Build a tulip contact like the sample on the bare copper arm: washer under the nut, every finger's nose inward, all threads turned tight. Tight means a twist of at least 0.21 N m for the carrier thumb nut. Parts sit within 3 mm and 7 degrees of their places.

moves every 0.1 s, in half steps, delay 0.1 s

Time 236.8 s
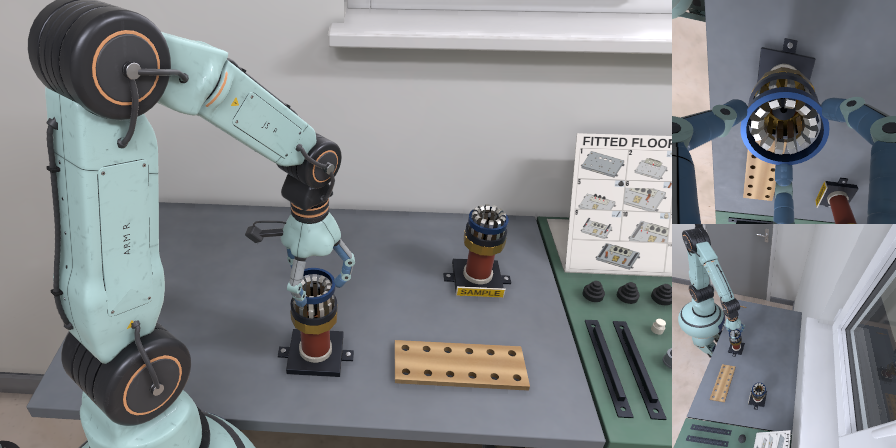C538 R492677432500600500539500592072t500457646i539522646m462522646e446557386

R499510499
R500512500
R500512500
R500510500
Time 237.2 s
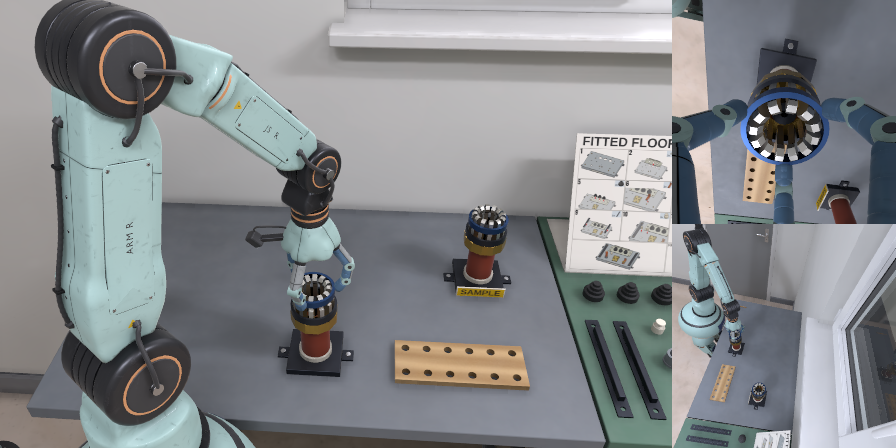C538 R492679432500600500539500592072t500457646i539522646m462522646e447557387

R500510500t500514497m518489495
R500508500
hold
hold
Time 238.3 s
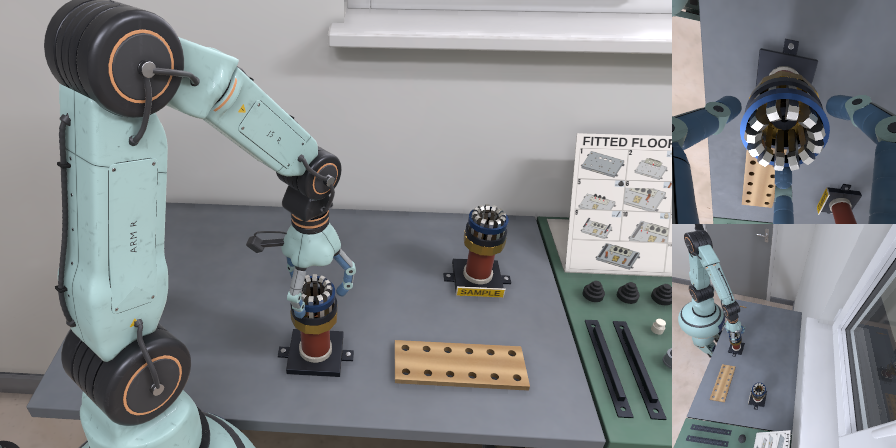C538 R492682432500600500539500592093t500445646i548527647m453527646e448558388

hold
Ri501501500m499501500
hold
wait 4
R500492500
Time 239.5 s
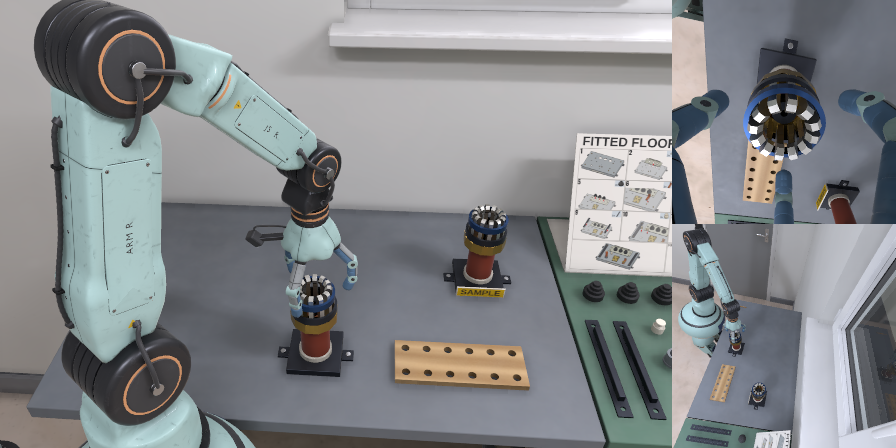C538 R492675432500600500539500592104t500440646i552530647m448530646e444556383

R500426500
R500438500
R500458500
R500476500
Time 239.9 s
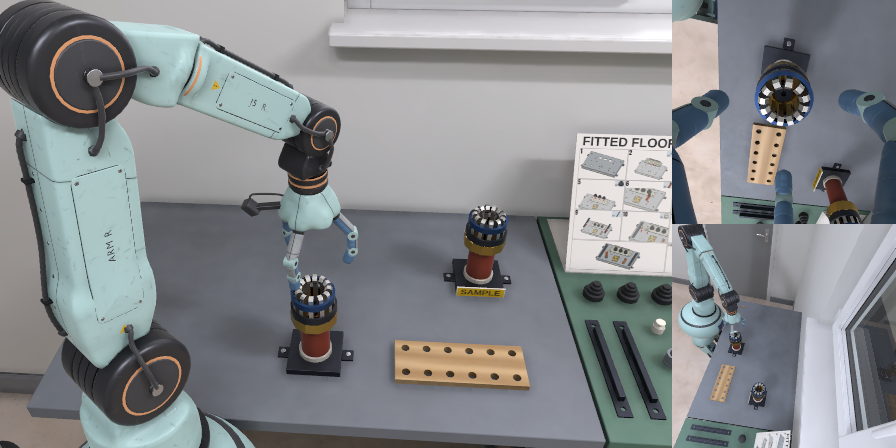C538 R492661432500600500539500592104t500440646i552530647m448530646e439555378

hold
R500498500
hold
hold
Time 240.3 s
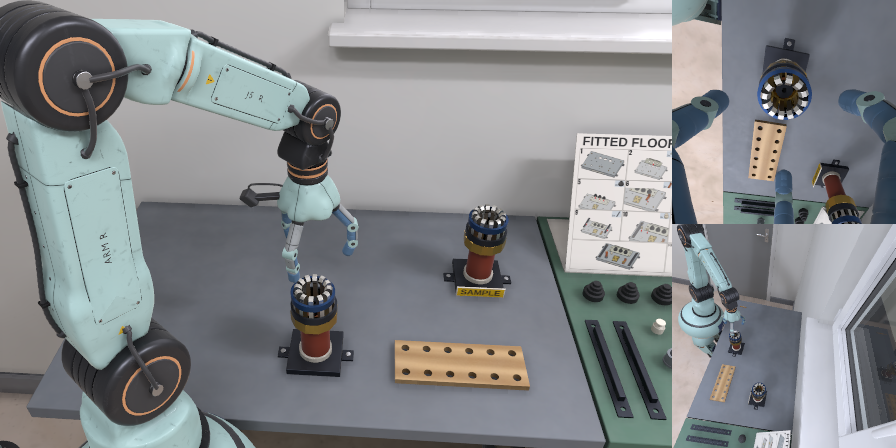C538 R492659432500600500539500592104t500440646i552530647m448530646e438555377

hold
hold
hold
hold
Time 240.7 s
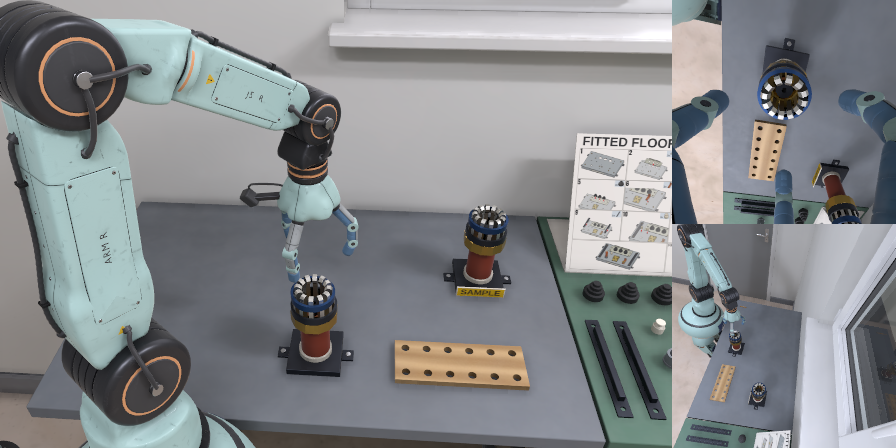C538 R492659432500600500539500592104t500440646i552530647m448530646e438555377

hold
hold
hold
hold
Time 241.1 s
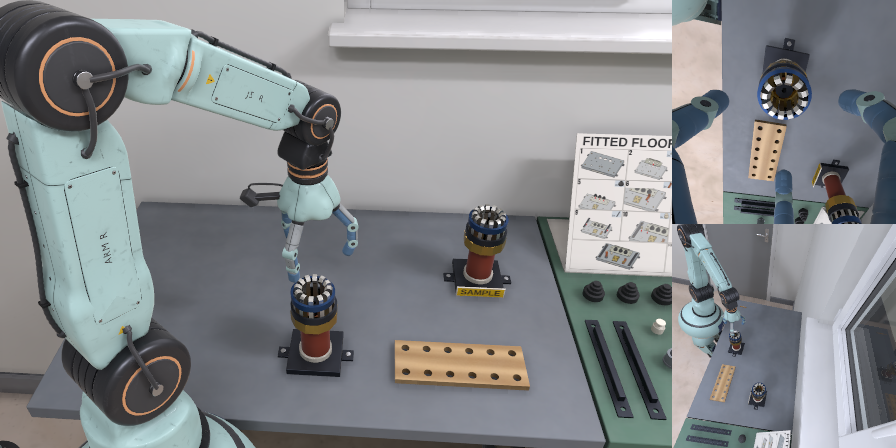C538 R492659432500600500539500592104t500440646i552530647m448530646e438555377

done
